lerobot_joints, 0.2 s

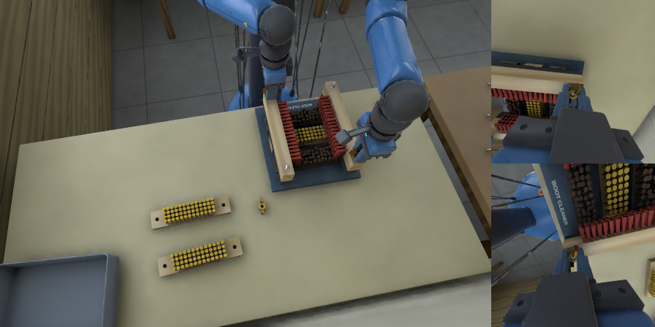R joints -31 -19 121 0 -103 -54, 281 -91 129, 0 0 -100, 100 -8 0, 17. L joints -16 14 86 0 -101 102, 506 91 129, 0 0 -100, 100 -8 0, 17. Torso joints 809. Base. Camera 757 -234 789, -38 5 -92, 17 99 -1
{"right_j1.pos": -31.5, "right_j2.pos": -18.6, "right_j3.pos": 121.4, "right_j4.pos": 0.3, "right_j5.pos": -102.9, "right_j6.pos": -54.1, "right_grip.pos": 18, "left_j1.pos": -16.3, "left_j2.pos": 14.2, "left_j3.pos": 86.4, "left_j4.pos": 0.1, "left_j5.pos": -100.7, "left_j6.pos": 101.7, "left_grip.pos": 18, "t1.pos": 809.2, "forward.pos": 0.0, "left.pos": 0.0, "turn_left.pos": 0.0}

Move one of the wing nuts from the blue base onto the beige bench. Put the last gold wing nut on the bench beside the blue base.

{"right_j1.pos": -31.4, "right_j2.pos": -18.6, "right_j3.pos": 122.0, "right_j4.pos": 0.3, "right_j5.pos": -103.6, "right_j6.pos": -54.1, "right_grip.pos": 0, "left_j1.pos": -16.3, "left_j2.pos": 14.3, "left_j3.pos": 86.8, "left_j4.pos": 0.1, "left_j5.pos": -101.1, "left_j6.pos": 101.7, "left_grip.pos": 1, "t1.pos": 809.2, "forward.pos": -0.1, "left.pos": 0.0, "turn_left.pos": 0.0}
